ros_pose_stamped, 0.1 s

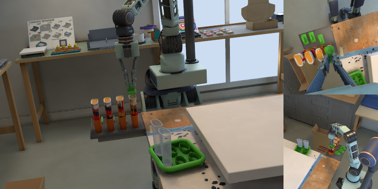R 370 -271 196, 0 0 -100, 6 100 0, 11. Base. Camera 1758 -414 632, -94 13 -33, 17 98 -10
pose: {position: {x: 0.3699, y: -0.2714, z: 0.1963}, orientation: {x: 0.030, y: 1.000, z: -0.002, w: 0.000}}
gripper: {position: 0.0111}
base: {forward: 0.0000, left: 0.0000, turn_left: 0.000}

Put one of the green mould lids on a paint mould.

pose: {position: {x: 0.3697, y: -0.2713, z: 0.1962}, orientation: {x: 0.030, y: 1.000, z: -0.002, w: 0.001}}
gripper: {position: 0.0075}
base: {forward: -0.0002, left: -0.0002, turn_left: 0.000}
